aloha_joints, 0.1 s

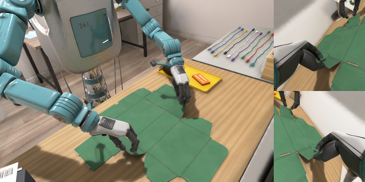R joints 48 44 -54 75 74 -30 -16, 607 -255 57, 22 17 -96, 83 48 27, 19, tips 11 28 125, 21 61 125, 4 61 125. L joints 44 13 -44 75 29 -44 9, 609 38 58, 22 -17 -96, -83 49 -28, 17, tips 11 -29 124, 21 -61 125, 4 -61 125. Torso joints 350. Base. Camera 901 -465 537, -59 54 -60, 72 69 -8
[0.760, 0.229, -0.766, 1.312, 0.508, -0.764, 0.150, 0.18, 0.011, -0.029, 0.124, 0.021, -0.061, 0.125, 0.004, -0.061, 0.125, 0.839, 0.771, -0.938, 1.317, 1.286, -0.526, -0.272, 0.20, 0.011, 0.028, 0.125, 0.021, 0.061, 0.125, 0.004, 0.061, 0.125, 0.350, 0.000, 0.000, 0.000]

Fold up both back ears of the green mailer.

[0.776, 0.180, -0.764, 1.295, 0.504, -0.761, 0.168, 0.11, 0.019, -0.036, 0.123, 0.021, -0.062, 0.125, 0.004, -0.062, 0.126, 0.847, 0.746, -0.932, 1.352, 1.252, -0.535, -0.204, 0.03, 0.019, 0.035, 0.124, 0.021, 0.062, 0.125, 0.004, 0.062, 0.125, 0.350, 0.000, 0.000, 0.000]
